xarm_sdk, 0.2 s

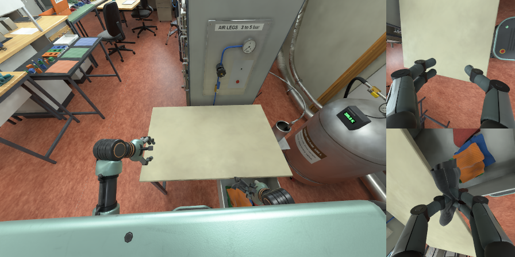R 241 -297 868, 34 -3 -94, -84 45 -31, 0, tips 0 -8 146, 12 5 147, -12 4 147. L 416 189 999, 39 -26 -88, -91 0 -41, 55, tips 0 36 145, 12 -35 146, -12 -36 146. Base. Head -3 55. Camera 123 -4 1591, 57 -3 -82, -5 -100 0
right.set_servo_cartesian([240.5, -297.2, 868.1, -161.5, 7.5, -115.8])
right.set_gripper_position(0)
right.move_thumb(0.0, -7.9, 145.6)
right.move_index(11.5, 4.8, 146.6)
right.move_middle(-11.5, 4.4, 147.3)
left.set_servo_cartesian([416.1, 188.6, 999.0, -155.1, -13.7, -96.4])
left.set_gripper_position(367)
left.move_thumb(0.0, 36.1, 144.9)
left.move_index(11.5, -35.5, 146.3)
left.move_middle(-11.5, -35.5, 146.2)
base.move(0.0, 0.0, 0.0)
head.move(-2.9, 55.0)

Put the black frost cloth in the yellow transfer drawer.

right.set_servo_cartesian([239.2, -299.5, 847.9, -156.6, 5.6, -107.7])
right.move_thumb(0.0, 17.5, 130.6)
right.move_index(11.5, -14.0, 136.4)
right.move_middle(-11.5, -17.2, 135.5)
left.set_servo_cartesian([415.9, 188.8, 999.1, -155.1, -13.8, -96.4])
left.set_gripper_position(371)
left.move_thumb(0.0, 36.4, 144.9)
left.move_index(11.5, -35.8, 146.3)
left.move_middle(-11.5, -35.8, 146.3)
base.move(0.0, 0.1, 0.0)
head.move(-3.0, 55.0)
